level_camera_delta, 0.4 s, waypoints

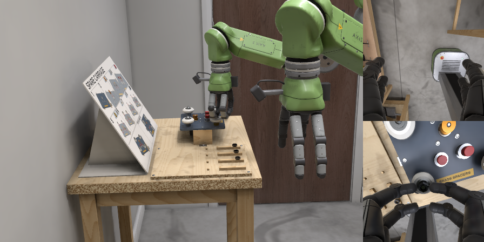R 106 435 1404, 0 100 0, 33 0 95, 17, tips 18 -17 131, 18 17 131, -18 16 130, -18 -17 131. L 203 326 800, 0 100 0, 1 0 100, 126, tips 18 74 147, 18 -74 147, -18 -74 147, -18 74 147. Base. Camera 1336, -1 30 95, 100 5 0

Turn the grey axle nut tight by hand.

R499500500500502500494t500504500i500496500m500496500r500504500 L500500500500500500500 B500500500
